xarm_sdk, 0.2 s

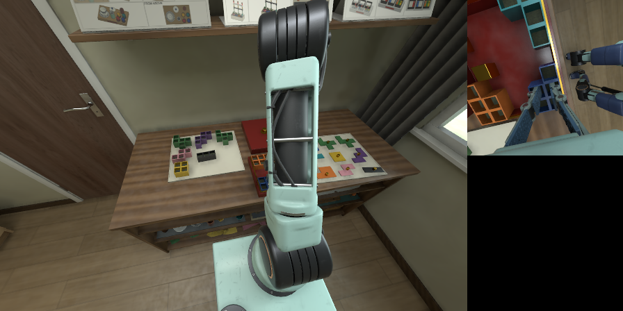R 354 -128 60, 1 -1 -100, -100 0 -1, 22. Base. Camera -4 121 733, 63 -12 -77, -18 -98 0
arm.set_servo_cartesian([353.5, -128.0, 60.2, -179.7, -0.3, -90.3])
arm.set_gripper_position(136)
base.move(0.0, 0.0, 0.0)

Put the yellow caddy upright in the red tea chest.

arm.set_servo_cartesian([353.5, -128.0, 65.8, -179.6, -0.3, -90.3])
base.move(-0.2, -0.2, 0.0)
